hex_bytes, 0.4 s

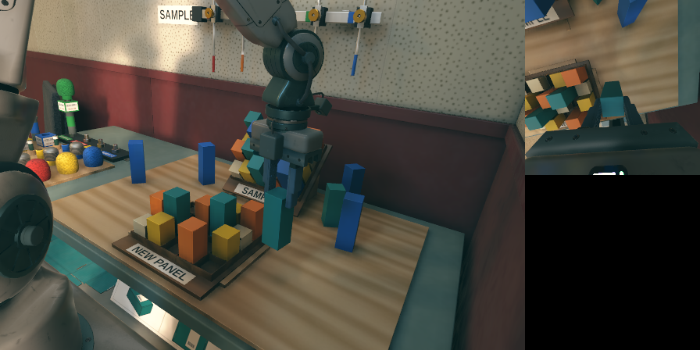R 47 237 491, 1 100 0, 74 -1 -67, 37. Base. Camera 408, 3 38 92, 100 -7 0

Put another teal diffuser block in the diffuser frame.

5AD42B5DF805801717CCC800800800
